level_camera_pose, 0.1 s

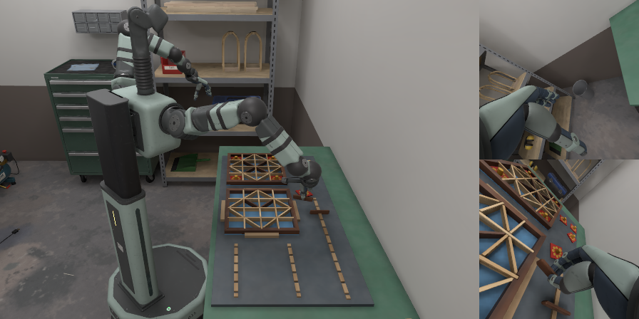R 250 760 1087, -1 100 3, 23 -3 97, 3, tips 13 33 103, 20 48 105, 6 48 105, -8 36 48. L -187 581 1725, 0 100 0, -70 0 -71, 81, tips 13 10 103, 18 -89 104, 3 -89 105, -11 -90 102. Base. Camera 834, 0 48 88, 100 -1 0
R562690522499600503523497597003t500500500i500500500m500500500r500500500 L453645681500600500430500429081t500500500i500500500m500500500r500500500 B500500500

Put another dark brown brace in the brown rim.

R552690518497600505539497592000t501504499i499498500m500499500r500499501
